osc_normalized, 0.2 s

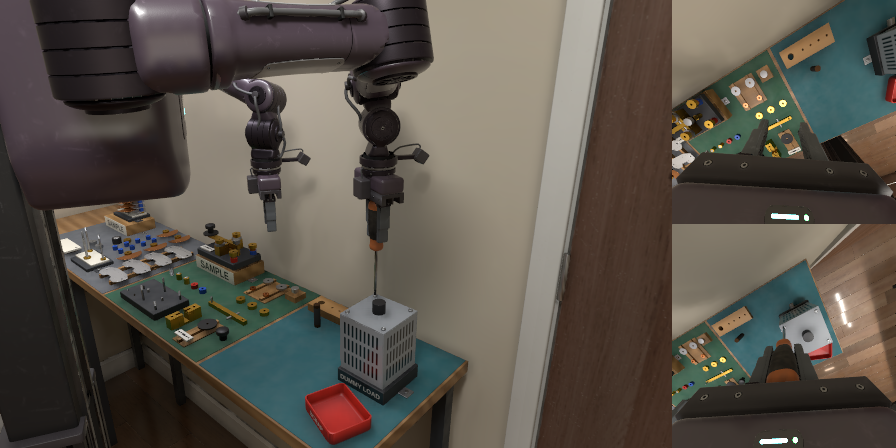R 475 86 293, 0 0 -100, 9 -100 0, 29. L 316 342 246, 0 0 -100, -9 -100 0, 44. Base. Camera 116 -721 647, 30 88 -36, 94 -33 -1

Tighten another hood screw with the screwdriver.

[0.000, -0.001, 0.033, 0.010, 0.002, 0.145, 1.00, 0.000, 0.000, 0.000, 0.000, 0.000, 0.000, 0.20, 0.000, 0.000, 0.000]
